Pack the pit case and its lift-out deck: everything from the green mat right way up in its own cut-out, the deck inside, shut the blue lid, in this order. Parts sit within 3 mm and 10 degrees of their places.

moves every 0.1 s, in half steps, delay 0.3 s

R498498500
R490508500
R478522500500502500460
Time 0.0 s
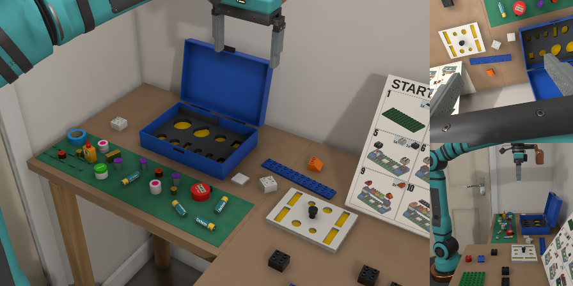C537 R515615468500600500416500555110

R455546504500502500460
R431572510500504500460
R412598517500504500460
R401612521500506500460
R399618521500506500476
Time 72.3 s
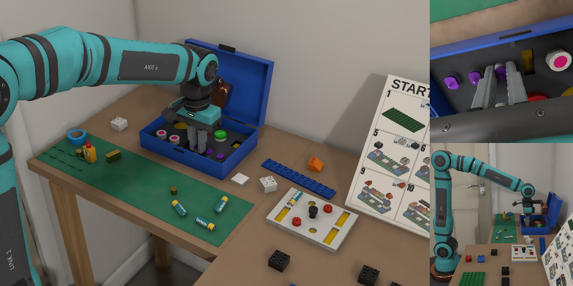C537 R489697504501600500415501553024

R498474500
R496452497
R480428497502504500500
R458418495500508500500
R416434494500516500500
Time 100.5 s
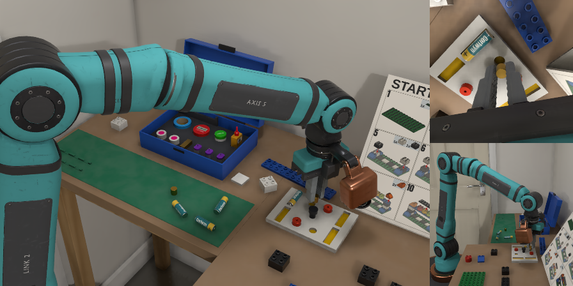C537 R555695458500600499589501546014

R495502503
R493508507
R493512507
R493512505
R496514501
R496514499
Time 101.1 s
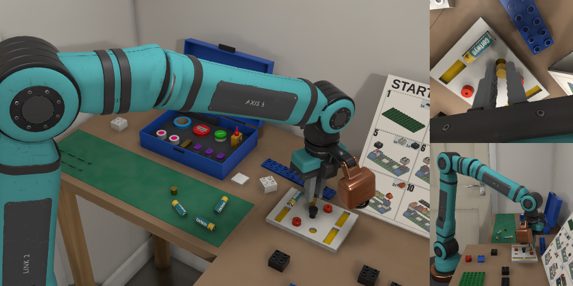C537 R554696459500600499589501546014

hold
R498504500
hold
hold
hold
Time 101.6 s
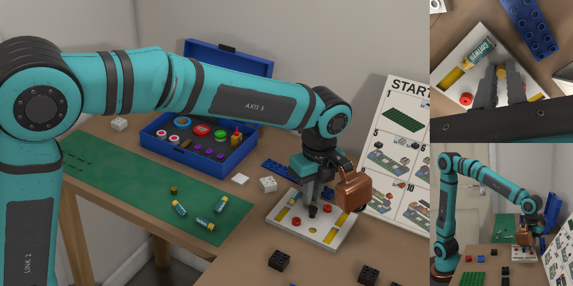C537 R553699460499600499589501546014

hold
hold
hold
R496500499500500500514
R496500499500500500506
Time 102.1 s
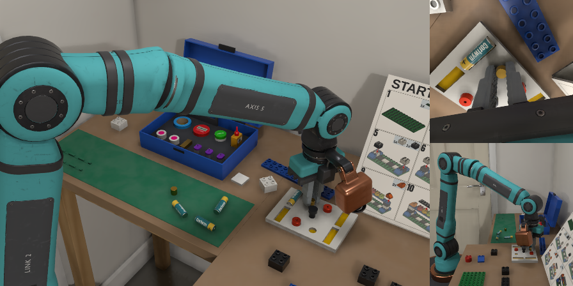C537 R553699460500600499589501546014

hold
R498496500
R498486500
R496470499
R482462501
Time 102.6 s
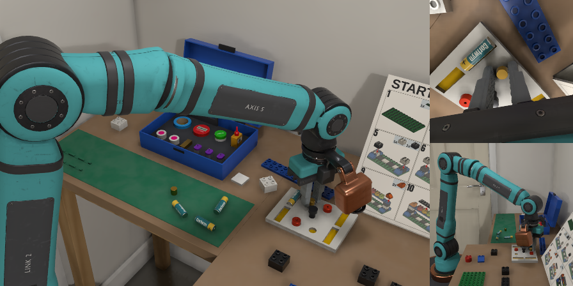C537 R553700460499600499589501546020

R455466504
R417476510
R380486514
R357494520500500500506
R346498522
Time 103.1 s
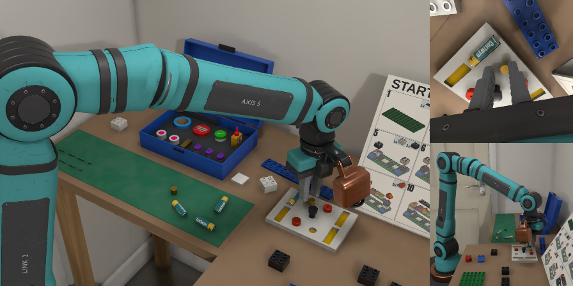C537 R551695460499600499589501546020

R346498522
R346498520
R347498518
R347496518
R346496520
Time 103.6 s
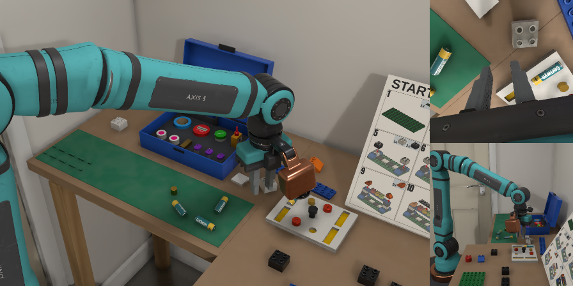C537 R523694464500600499589501546026

R348496522
R365498519
R396498513
R434498507
R467496502
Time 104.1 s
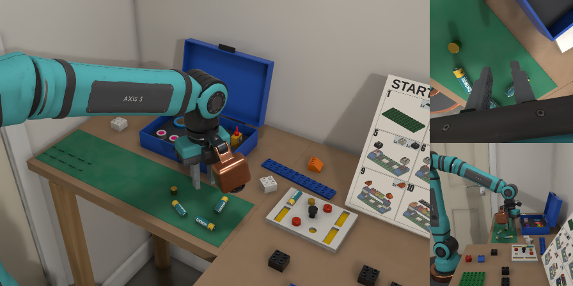C537 R491694468500600499589500546026

hold
hold
hold
hold
hold
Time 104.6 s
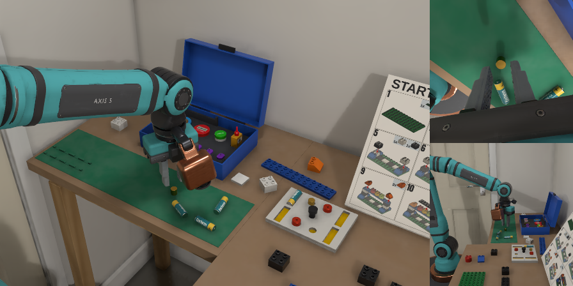C537 R476693470500600499589501546026

hold
R500498498
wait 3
R498516498
R498532498
R498540498
R498532498
R498518498
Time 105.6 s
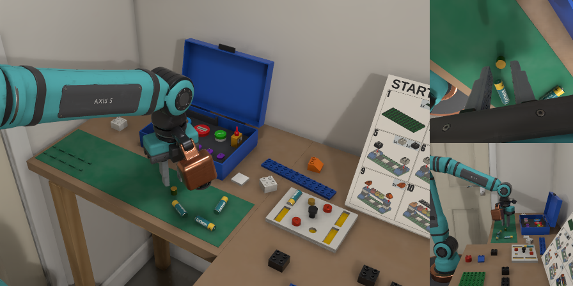C537 R476694470499600499589501546026

R498508498500500498482
hold
R498498500
hold
R502494498
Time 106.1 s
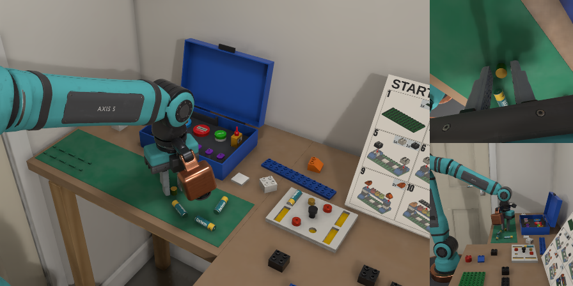C537 R476700470499600499589501546020

R518476489
R542456479
R582448461
R617454445
R641470437500500500500
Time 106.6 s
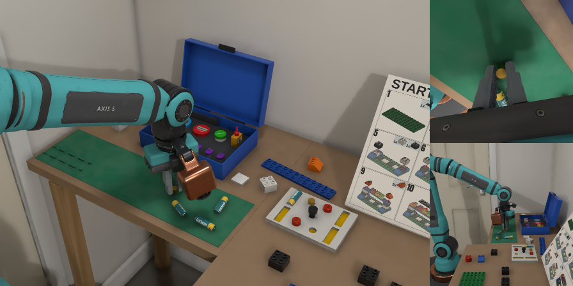C537 R477700469500600499589500546013

R650486432
R652496433
R653498435
R655498435
R656498434
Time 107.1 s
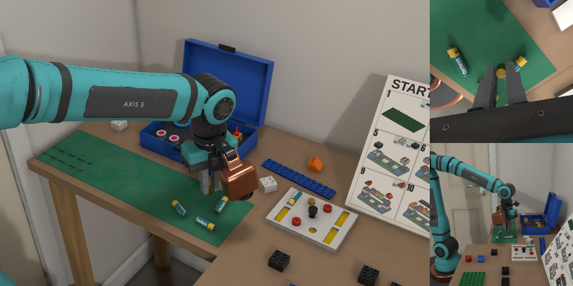C537 R500691459499600500589501546013

R656500432
R649502434
R623514446
R588526460
R548524478
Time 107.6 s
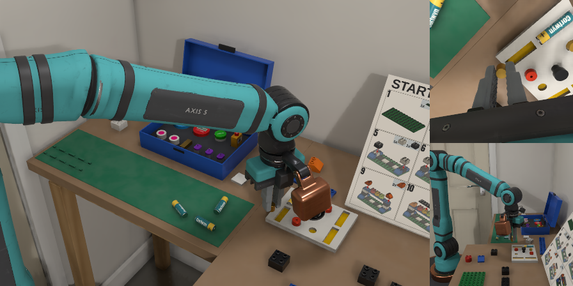C537 R533691446499600500589501546013

hold
hold
hold
hold
hold
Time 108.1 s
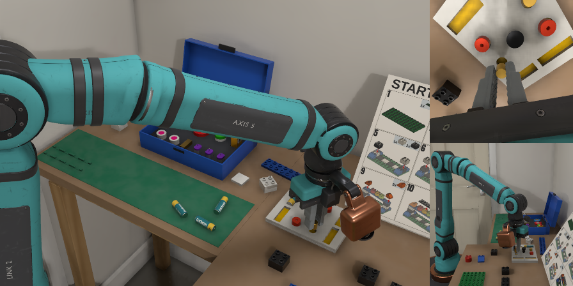C537 R551695438500600500589501546013

R497504504
R495508507
R495512507
R495510503
R498512502
R498514500
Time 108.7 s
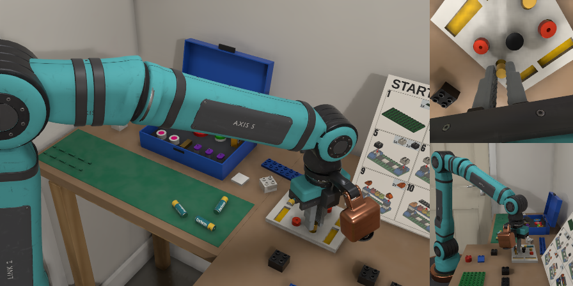C537 R551697439500600499589500546013

hold
hold
hold
hold
hold
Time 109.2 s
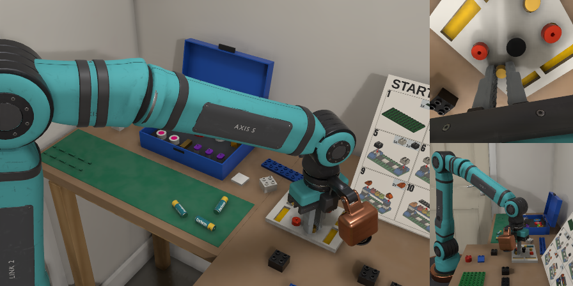C537 R551700439500600499589501546013

R498498500500500500515
R498498500500500500506
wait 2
R496494499
R496476499
R492458501
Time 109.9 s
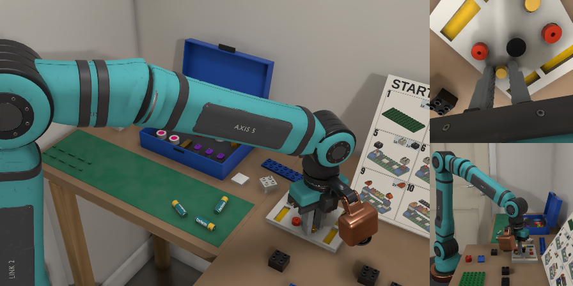C537 R551700439500600499589501546019

R467456502500494500500
R432466505500486500500
R387480509500476500500
R354488511500470500500
R337494513500466500500
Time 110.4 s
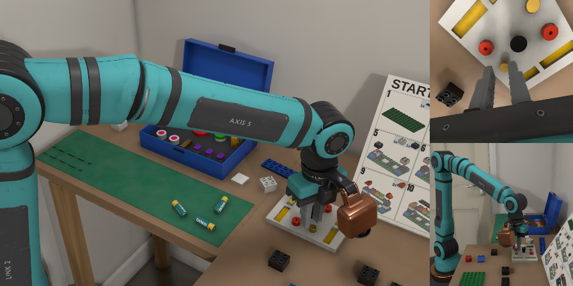C537 R549694439500600499588501548019

R333494514500464500505
R333496516500464500500
R337498514502466502500
R366506511502472502500
R403512508502480502500
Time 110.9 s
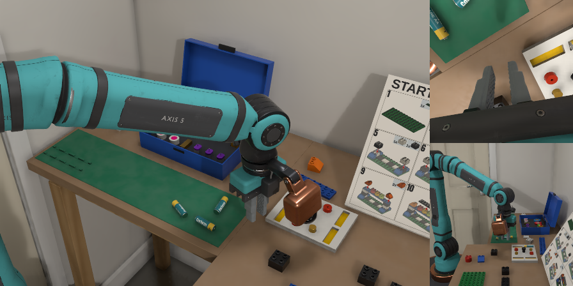C537 R518692442500600499575500566024

R447512503500488500500
R475506502
hold
hold
hold
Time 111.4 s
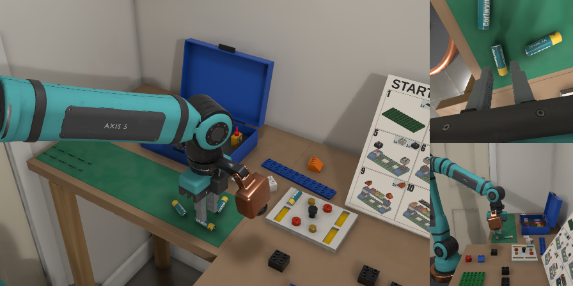C537 R495694444501600499563500578024

R498514500
R498530500
R498536500
R498530500
R498518498
R498508498500500500485
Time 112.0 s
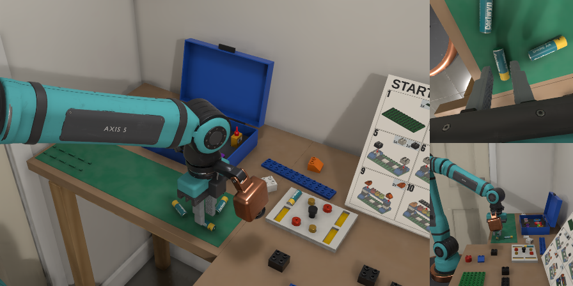C537 R495697444500600499562501578024

hold
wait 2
R502496498500502500496
R519480497500514500504
R544460493500530500500
R585450488500556500500
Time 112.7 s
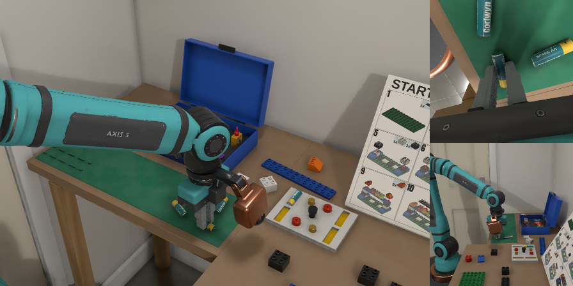C537 R495701444500600499562501578013

R623452483500580500500
R646468478500596500500
R654484476500604500500
R658496477500606500500
R660500477498606498500
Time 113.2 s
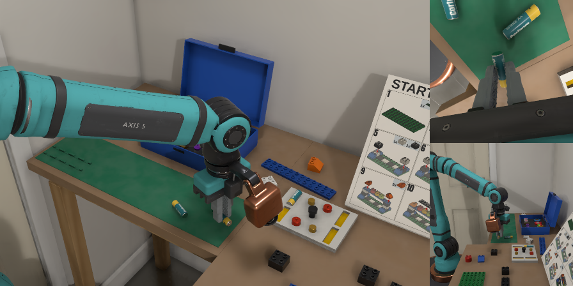C537 R507694442500600500582501558013

R661500475498606498500
R651502473498602498500
R625512479500584500500
R592522485500560500500
R552520493500534498500
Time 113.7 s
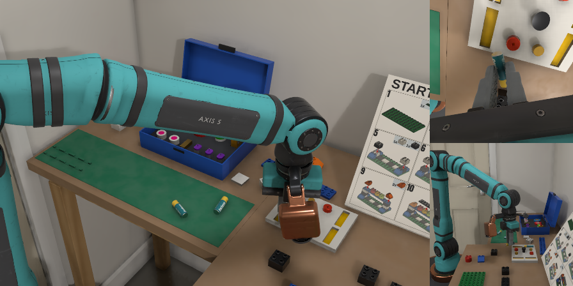C537 R541692438499600500599501484013

R523510496
hold
hold
R498498500
hold
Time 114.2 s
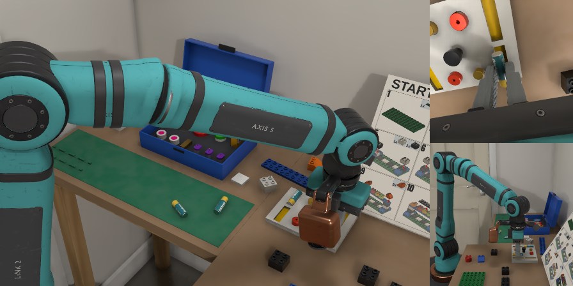C537 R560696435499600500583501444013

R498500500
R500504502500498500500
R502508502
R502510502
R500510500
R498512500
R498512500
